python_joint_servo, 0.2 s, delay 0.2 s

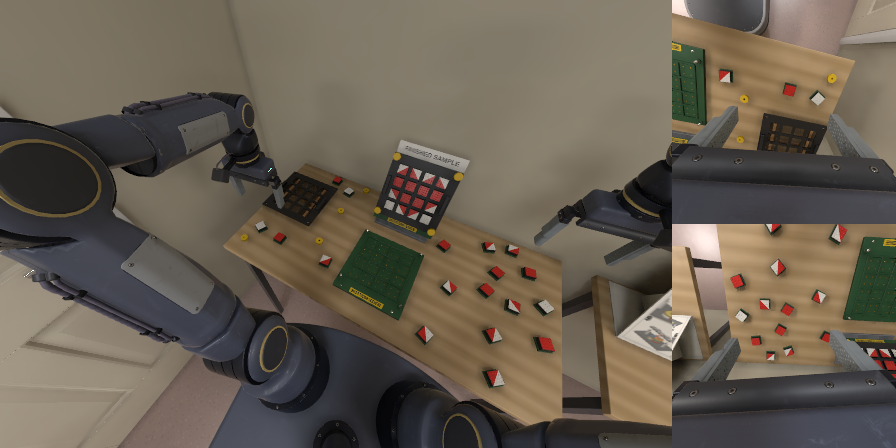R joints -2 10 -4 85 -19 85 0, 429 -315 1155, 0 0 -100, 0 100 0, 110. L joints 8 2 -8 100 -20 73 -10, 369 371 1093, 0 0 -100, 0 100 0, 110. Torso joints 541. Base. Camera 41 27 1546, 56 22 -80, 37 -93 0
right.servo_j([-0.038, 0.168, -0.071, 1.481, -0.339, 1.487, -0.004])
right.gripper.move(0.110)
left.servo_j([0.132, 0.040, -0.133, 1.752, -0.348, 1.273, -0.174])
left.gripper.move(0.110)
torso.move(0.541)
base.move(0.000, 0.000, 0.000)

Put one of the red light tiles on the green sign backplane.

right.servo_j([0.007, 0.160, -0.094, 1.555, -0.339, 1.404, -0.070])
right.gripper.move(0.070)
left.servo_j([0.166, 0.085, -0.156, 1.752, -0.337, 1.213, -0.282])
left.gripper.move(0.070)
